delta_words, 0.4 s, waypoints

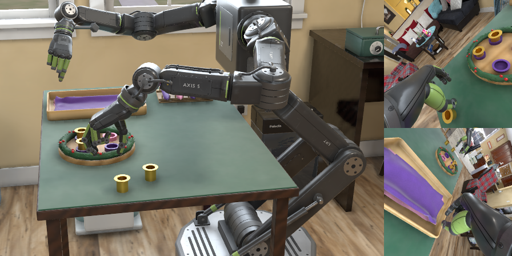R -435 619 1983, -24 97 -6, 21 0 -98, 5, tips 15 32 124, 16 61 125, 6 44 74, -10 40 66, -22 39 60. L -208 635 1419, -1 100 0, 100 1 1, 46, tips 14 -16 124, 24 -77 125, 6 -78 125, -10 -40 66, -21 -39 60. Base. Camera 720, 0 38 93, 100 -1 0

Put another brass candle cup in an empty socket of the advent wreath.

R right 0 open 1t501501500i500501500m500500500r500500500l500500500 L right 29 down 19 near 47 tipright 1 open 1t500501500i500499500m500500500r500500500l500500500 B500500500
